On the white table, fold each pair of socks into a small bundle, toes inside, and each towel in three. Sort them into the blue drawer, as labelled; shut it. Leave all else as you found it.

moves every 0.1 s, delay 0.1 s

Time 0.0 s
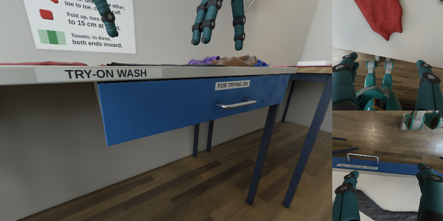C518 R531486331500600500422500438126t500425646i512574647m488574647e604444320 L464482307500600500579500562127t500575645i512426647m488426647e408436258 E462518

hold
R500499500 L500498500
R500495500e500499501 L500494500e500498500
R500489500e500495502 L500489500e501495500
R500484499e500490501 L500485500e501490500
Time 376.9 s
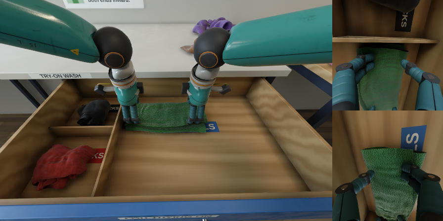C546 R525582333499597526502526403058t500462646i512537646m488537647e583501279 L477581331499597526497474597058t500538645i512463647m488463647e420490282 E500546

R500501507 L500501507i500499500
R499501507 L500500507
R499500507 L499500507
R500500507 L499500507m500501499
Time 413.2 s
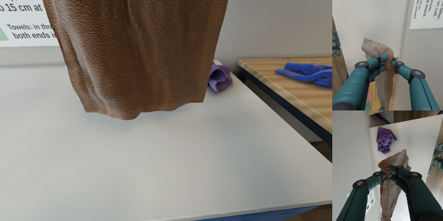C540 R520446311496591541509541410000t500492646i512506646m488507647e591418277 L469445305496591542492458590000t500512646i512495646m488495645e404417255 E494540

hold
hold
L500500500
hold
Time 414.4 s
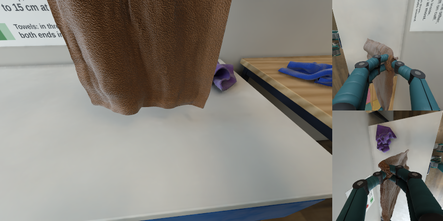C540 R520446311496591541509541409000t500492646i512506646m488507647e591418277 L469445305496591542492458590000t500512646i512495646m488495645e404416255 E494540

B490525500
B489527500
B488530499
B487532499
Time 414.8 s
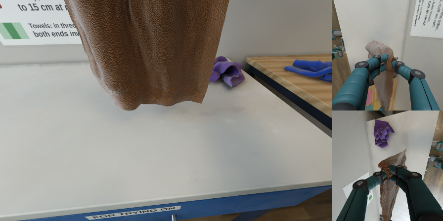C540 R520446311496591541509541409000t500492646i512506646m488507647e593418278 L469445305496591542492458590000t500512646i512495646m488495645e406416256 E494540

B485534500
B485536500
B485537499
B485538499
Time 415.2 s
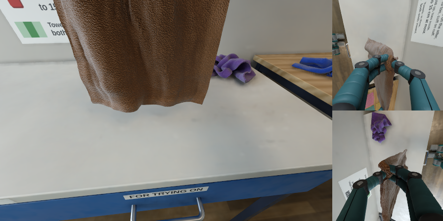C540 R520446311496591541509542410000t500492646i512506646m488507647e592418277 L469445305496591542492458590000t500512646i512495646m488495645e404417255 E494540

B484539499
B484539499
B484538500
B484538500
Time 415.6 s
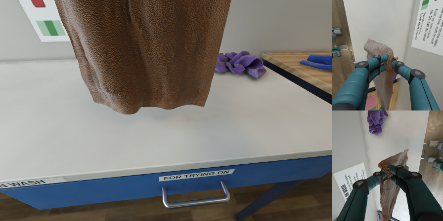C540 R520446311496591541509542410000t500492646i512506646m488507647e592418277 L469445305496591542492458590000t500512646i512495646m488495645e404417255 E494540

B485537499
B485536499
B486534499
B487532500
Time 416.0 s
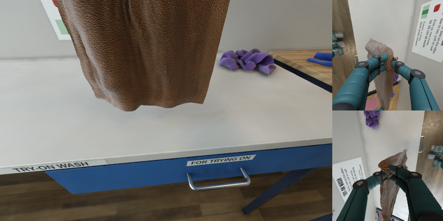C540 R520446311496591541509542410000t500492646i512506646m488507647e593418278 L469445305496591542492458590000t500512646i512495646m488495645e406417256 E494540

B488529500
B489527500
B490525499
B491522499
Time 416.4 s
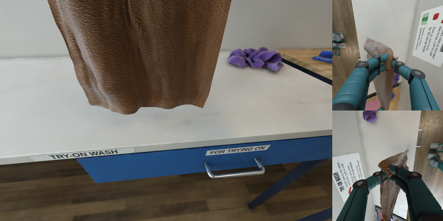C540 R520446311496591541509542410000t500492646i512506646m488507647e592418277 L469445305496591542492458590000t500512646i512495646m488495645e404417255 E494540

B493518500
B494514500
B495510500
B497507500
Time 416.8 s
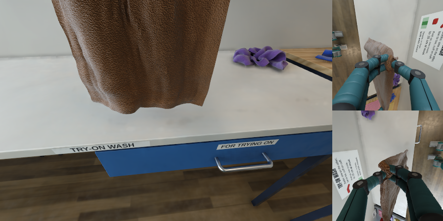C540 R520446311496591541509542410000t500492646i512506646m488507647e592418277 L469445305496591542492458590000t500512646i512495646m488495645e404417255 E494540

hold
hold
hold
hold
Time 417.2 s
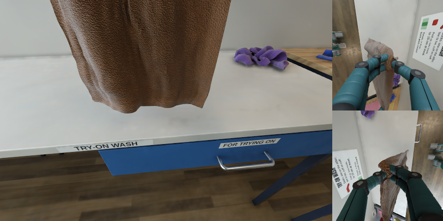C540 R520446311496591541509541410000t500492646i512506646m488507647e591418277 L469445305496591542492458590000t500512646i512495646m488495645e404417255 E494540

hold
hold
hold
hold
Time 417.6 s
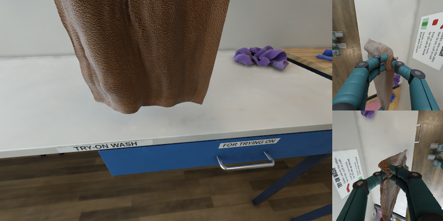C540 R520446311496591541509542410000t500492646i512506646m488507647e592418277 L469445305496591542492458590000t500512646i512495646m488495645e404417255 E494540

hold
hold
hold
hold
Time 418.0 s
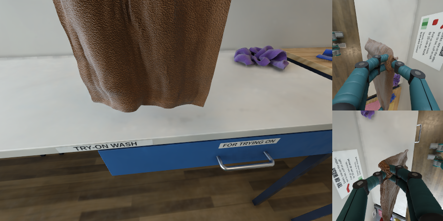C540 R520446311496591541509542410000t500492646i512506646m488507647e592418277 L469445305496591542492458590000t500512646i512495646m488495645e404416255 E494540

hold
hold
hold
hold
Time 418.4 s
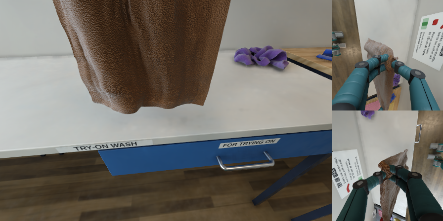C540 R520446311496591541509542410000t500492646i512506646m488507647e592418277 L469445305496591542492458590000t500512646i512495646m488495645e404417255 E494540

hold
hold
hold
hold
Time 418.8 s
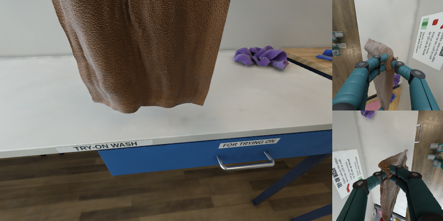C540 R520446311496591541509542410000t500492646i512506646m488507647e592418277 L469445305496591542492458590000t500512646i512495646m488495645e404417255 E494540

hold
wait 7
R502500489497500500500 L502500489497500500500
R504500478494500499500e504493493 L503500478494500499500
R505499474492500499500e505488489 L504499474492500499500
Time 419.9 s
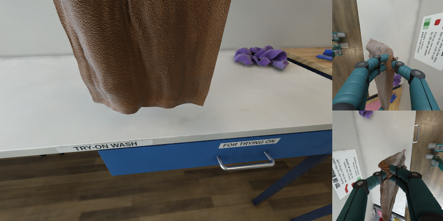C540 R521446305497593536510536407000t500492646i512506646m488507647e592417276 L470445299497593537491463592000t500512646i512495646m488495645e404416254 E494540

R505500474492500499500e505491491 L504500474491499499500
R505502476491500499500e504496495 L504501476491499499500
R504501478491500499500 L503500478491500499500
R504501481491500499500 L502501481491500499500e501494495
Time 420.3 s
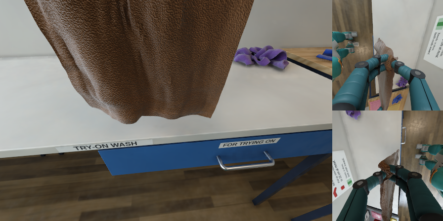C540 R523446295498597525510526404000t500492646i512506646m488507647e594414273 L471445290498597526490474596000t500512646i512495647m488495645e405415254 E494540

R503502483490500499500 L502503483490500499500e502492494
R502504487491500499500 L502504487491500499500e501495496
R502509491492500499500 L501509492492500499500
R501519494493500500500 L500519494493500500500
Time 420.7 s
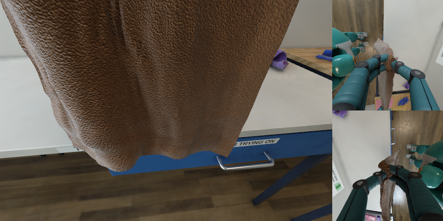C540 R524450289499599511511512401000t500492646i512506646m488507647e594415274 L472449283499599512490488599000t500512646i512495647m488495646e405413252 E494540

R501530496494501500500 L500531495494500500500
R501541496495501499500 L501541496494500500500
R501548496495500499500 L500547497494500499500
R500550498494500500500e506521510 L500550498495500499500
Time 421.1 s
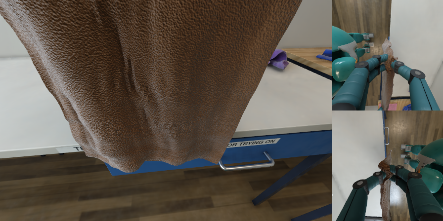C540 R524468286500600503510503401000t500492646i512506646m488507647e596423278 L472467281500600503490497599000t500512646i512495647m488495646e402420256 E494540

R500549500494500500500e505520509 L500550499495500499500
R500549502495500500500 L500550501495500500500
R500549503496500500500 L499549503496500500500
R500550504496500499500 L499550505496500499500
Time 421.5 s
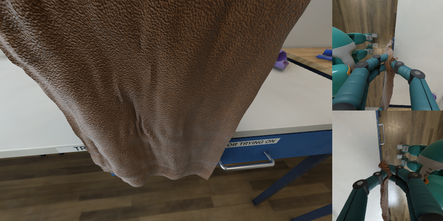C540 R524487287500600496510496401000t500492646i512506646m488507647e598432282 L472486282500600497490503599000t500512646i512495647m488494646e400430261 E494540

R499548506497500500500 L499547506496500499500
R499543508497500500500 L499542507497500500500
R499537511497500500500 L499537510498500500500
R498531519 L498532519
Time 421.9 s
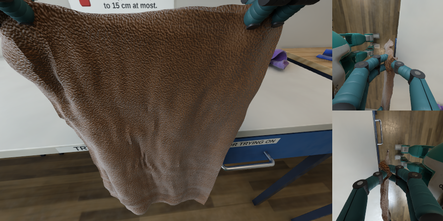C540 R524505290501600491510491401000t500492646i512506646m488507647e597444287 L472504285500600492490508599000t500511646i512495647m488494646e400440265 E494540

R497527528 L496527528
R496523536 L495523536500500500500
R496520540 L495520540
R496517540 L496517540
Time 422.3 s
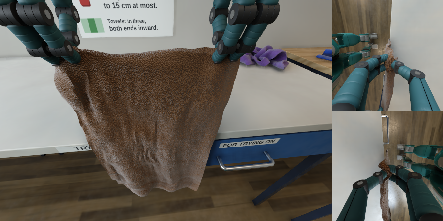C540 R522516305501600491510491401000t500492646i512506646m488507647e593451290 L470515299501600491490509599000t500511646i512495647m488494646e403448270 E494540

R496513538 L496514538
R496511535502500500500 L496511535502500500500
R497509532503500500500e488504504 L496509532503500500500
R497508530503500501500e489502504 L496508529503500501500
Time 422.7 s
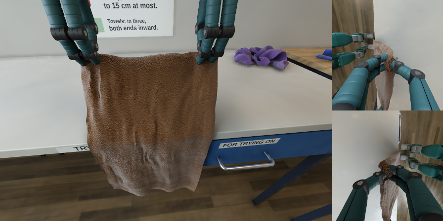C540 R521521320501600492510492401000t500492646i512506646m488507647e587455292 L469520315501600493490507599000t500511646i512495647m488494646e409453274 E494540

R497507529504500501500 L497507528503500501500
R497507527 L497507527503500500500
R497504525503500500500 L497504526503500500500
R497504524 L497504525503500500500
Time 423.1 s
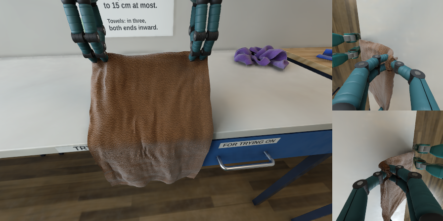C540 R519524332500600496510496401000t500492646i512506646m488507647e581457294 L467523327500600496490504599000t500511646i512495647m488494646e414455277 E494540

R498504524502500500500 L498504523
R498503523502500500500 L497503523502499501500
R498502521503500500500 L497501521502499501500
R499501513 L498500513502500500500
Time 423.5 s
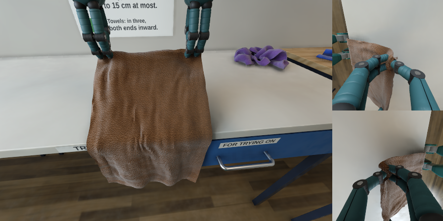C540 R518525342500600499511499401000t500492646i512506646m488507647e575459295 L466524337500600499489501599000t500512646i512495647m488494646e419457279 E494540

hold
R500499501 L500500500
hold
R500500500
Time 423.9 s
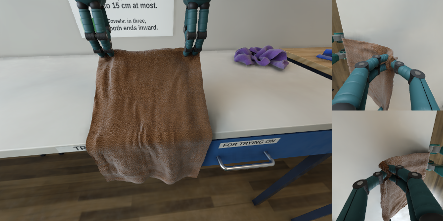C540 R518525343500600500511500401000t500492646i512506646m488507647e575460296 L466524338500600500490500599000t500512646i512495647m488494646e420457279 E494540

hold
hold
hold
hold
